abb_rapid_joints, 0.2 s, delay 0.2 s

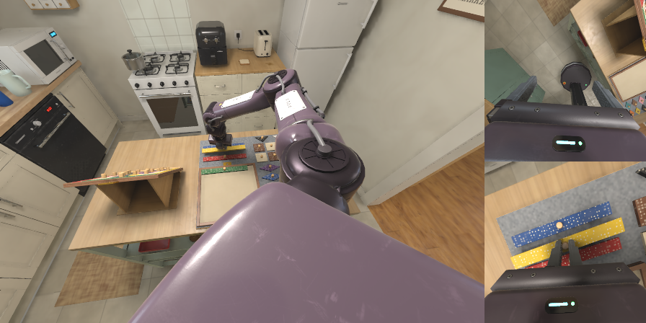R joints 82 62 -114 75 -54 -16 -11, 512 -517 64, 15 -31 -94, -90 -43 0, 13. L joints 147 27 -137 90 -78 48 137, 511 222 452, 0 0 -100, 0 -100 0, 110. Torso joints 916. Base. Head -57 52. Camera 99 -65 720, 33 -51 -79, -84 -54 0
T_ROB_R: MoveAbsJ [81.6,61.6,-114.3,74.5,-54.2,-15.6,-10.9], vmax, fine, tool0;
T_ROB_R: g_MoveTo 12.5;
T_ROB_L: MoveAbsJ [146.9,27.5,-136.7,90.3,-78.0,47.8,137.0], vmax, fine, tool0;
T_ROB_L: g_MoveTo 110.0;
Set_torso [916.3];
Set_base [0.0,0.0,0.0];
Set_head [-57.0,52.3];

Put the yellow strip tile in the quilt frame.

T_ROB_R: MoveAbsJ [88.7,69.0,-119.5,94.0,-50.3,-20.7,-25.4], vmax, fine, tool0;
T_ROB_R: g_MoveTo 7.5;
T_ROB_L: MoveAbsJ [146.9,27.4,-136.7,90.1,-78.1,48.0,136.8], vmax, fine, tool0;
Set_torso [915.2];
Set_base [-0.1,-0.2,0.0];
